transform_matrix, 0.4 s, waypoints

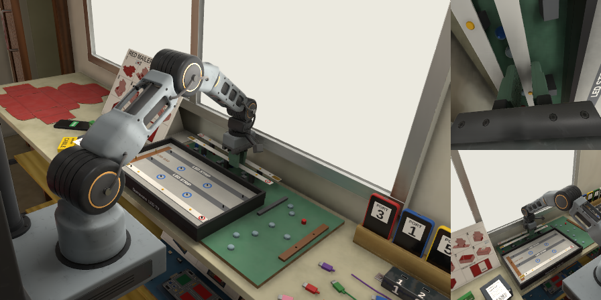R 611 103 60, 0 0 -100, -100 1 0, 18. Base. Camera -227 -667 698, 63 62 -47, 72 -69 6
matrix: -0.006 -1.000 0.000 0.611 -1.000 0.006 -0.001 0.103 0.001 0.000 -1.000 0.060; gripper: 0.018
base: 0.000 0.000 0.000

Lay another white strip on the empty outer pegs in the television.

matrix: -0.006 -1.000 0.000 0.600 -1.000 0.006 -0.001 0.102 0.001 0.000 -1.000 0.085; gripper: 0.000
